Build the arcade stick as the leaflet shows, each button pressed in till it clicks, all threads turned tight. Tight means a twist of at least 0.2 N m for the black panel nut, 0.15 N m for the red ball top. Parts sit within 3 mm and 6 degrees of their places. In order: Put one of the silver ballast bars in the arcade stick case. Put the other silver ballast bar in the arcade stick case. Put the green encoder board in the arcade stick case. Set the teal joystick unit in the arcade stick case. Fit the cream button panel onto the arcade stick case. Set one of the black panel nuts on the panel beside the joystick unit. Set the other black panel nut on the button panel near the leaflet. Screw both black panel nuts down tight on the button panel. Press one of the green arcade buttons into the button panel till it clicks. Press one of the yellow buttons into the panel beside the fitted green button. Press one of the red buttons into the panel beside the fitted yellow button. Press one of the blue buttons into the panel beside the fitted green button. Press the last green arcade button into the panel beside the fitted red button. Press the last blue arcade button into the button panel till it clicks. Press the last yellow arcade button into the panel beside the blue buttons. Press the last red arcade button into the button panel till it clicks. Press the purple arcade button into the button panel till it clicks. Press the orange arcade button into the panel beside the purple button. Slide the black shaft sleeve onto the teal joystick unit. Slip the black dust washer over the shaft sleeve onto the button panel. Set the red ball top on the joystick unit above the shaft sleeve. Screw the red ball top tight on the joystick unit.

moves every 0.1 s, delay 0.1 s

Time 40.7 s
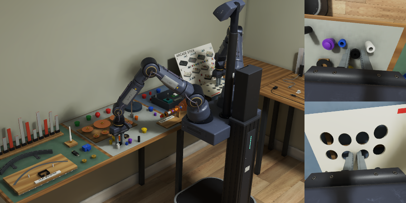C526 R628834999500600500426500433009e642715955 L453845809500600500426500433026e499723810

R475460483
R467468480
R462476477
R458481476
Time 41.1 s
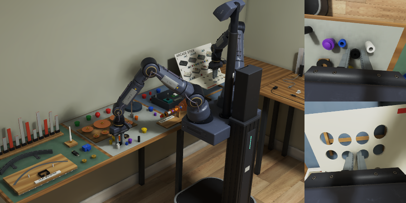C526 R618817997500600500426500433009e641705944 L453845809500600500426500433026e499723810

R457486477
R455489477500500501500
R455492477
R455494478
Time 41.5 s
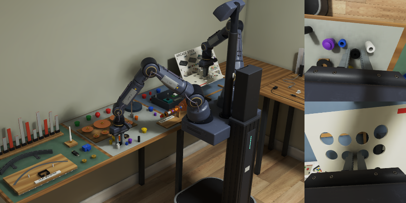C526 R599810988500600501426501433009e636702939 L453845809500600500426500433026e499723810

R455496479
R453499478
R454501480
R453504481
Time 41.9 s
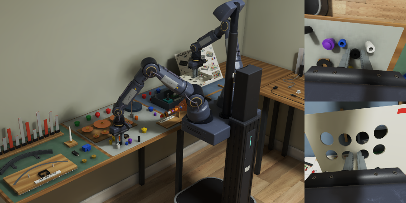C526 R578809978500600501426501433009e626703939 L453845809500600500426500433026e499723810

R455507482
R457513484
R463519488
R477522493
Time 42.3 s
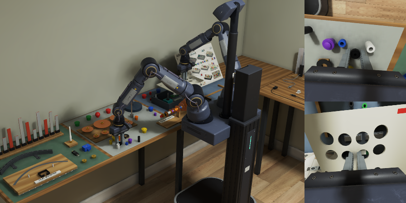C526 R558813971500600501426501433009e612707939 L453845809500600500426500433026e499723810

R491519497
R499511500
hold
hold
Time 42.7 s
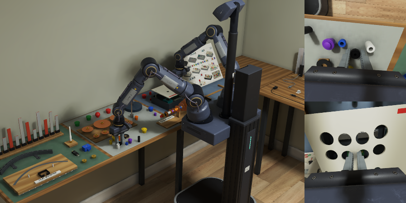C526 R552821969500600500426501433009e605712941 L453845809500600500426500433026e499723810

hold
R501499500499500501500
R501501499
R502503499498500501500
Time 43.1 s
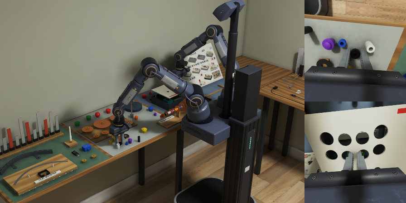C526 R552822969500600500426500433009e605712941 L453845809500600500426500433026e499723810

R502503499
R501503500
R501504499500500501500
R501504500
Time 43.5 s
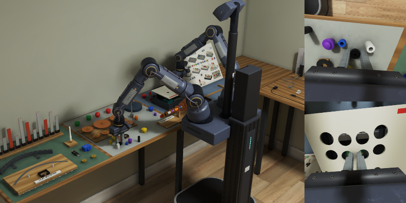C526 R552824969499600499426499433009e605713942 L453845809500600500426500433026e499723810

R501504500
R501504500
R501504500
R501504500
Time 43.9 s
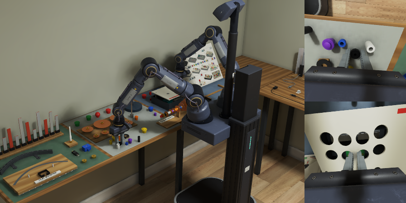C526 R552826969499600499426499433009e604714943 L453845809500600500426500433026e499723810

R501503500
R501503499
R501504499
R501504500
